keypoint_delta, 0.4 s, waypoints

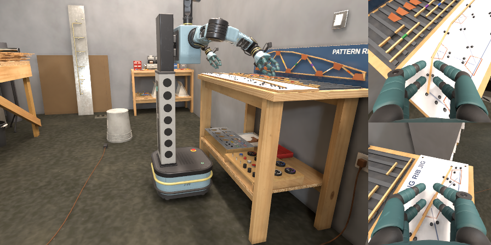R 456 71 1181, 42 62 -67, -85 0 -53, 13, tips 19 -15 131, 19 14 131, -19 15 131, -19 -15 131. L 286 72 1971, 51 75 -41, -63 0 -77, 13, tips 19 15 131, 19 -14 131, -19 -15 131, -19 15 131. Base. Camera 998, 0 28 96, 100 0 0

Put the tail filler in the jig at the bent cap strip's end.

R500499500497501498504501502t500501500i500500500m500500500r500500500 L501499500494500493504500506t500509502i500491503m500491502r500509503 B500500500
